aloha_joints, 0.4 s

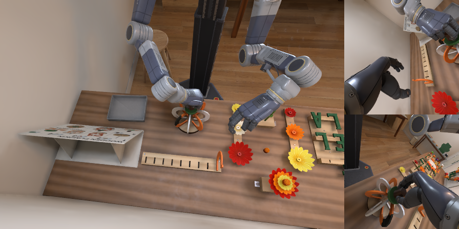R joints -3 49 -48 53 72 -90 -89, 443 67 183, 0 0 -100, -63 78 0, 17, tips 14 31 125, 24 62 125, 6 64 126, -10 43 56, -22 41 51. L joints 21 27 5 97 40 -93 -71, 534 274 305, 36 5 -93, -58 79 -18, 63, tips 15 -8 124, 24 -85 126, 6 -86 125, -10 -40 66, -21 -39 59. Torso joints 755. Base. Camera 834 150 908, -39 -18 -90, -34 94 -4
[0.373, 0.472, 0.090, 1.693, 0.702, -1.623, -1.240, 0.65, 0.015, -0.008, 0.124, 0.024, -0.085, 0.126, 0.006, -0.086, 0.125, -0.010, -0.040, 0.066, -0.021, -0.039, 0.059, -0.054, 0.861, -0.841, 0.929, 1.249, -1.573, -1.553, 0.18, 0.014, 0.031, 0.125, 0.024, 0.062, 0.125, 0.006, 0.064, 0.126, -0.010, 0.043, 0.056, -0.022, 0.041, 0.051, 0.755, 0.000, 0.000, 0.000]

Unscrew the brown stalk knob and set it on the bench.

[0.373, 0.473, 0.090, 1.689, 0.702, -1.622, -1.241, 0.65, 0.015, -0.008, 0.124, 0.024, -0.086, 0.126, 0.006, -0.085, 0.125, -0.010, -0.040, 0.066, -0.021, -0.039, 0.059, -0.057, 0.856, -0.839, 0.919, 1.246, -1.558, -1.548, 0.04, 0.014, 0.033, 0.124, 0.024, 0.061, 0.125, 0.006, 0.063, 0.125, -0.011, 0.042, 0.056, -0.021, 0.041, 0.051, 0.755, 0.000, 0.000, 0.000]
